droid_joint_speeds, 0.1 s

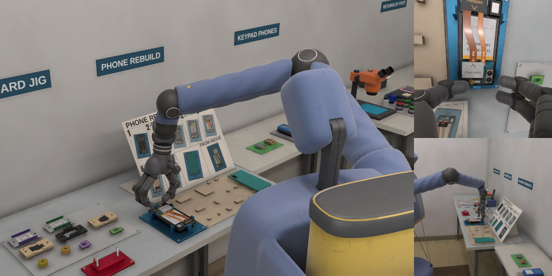R joints 113 9 -112 91 -62 27 63, 764 146 47, -7 16 -99, -37 91 17, 48, tips 0 -36 161, 15 35 162, -15 34 161. Torso joints 463. Base. Camera -699 555 935, 85 -34 -40, -37 -93 1

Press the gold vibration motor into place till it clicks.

[0.00, 0.00, 0.00, 0.00, 0.00, 0.00, 0.00, 0.69, 0.000, 0.007, -0.009, 0.000, 0.000, 0.000, 0.000, -0.009, -0.010, 0.000, 0.000, 0.000, 0.00]
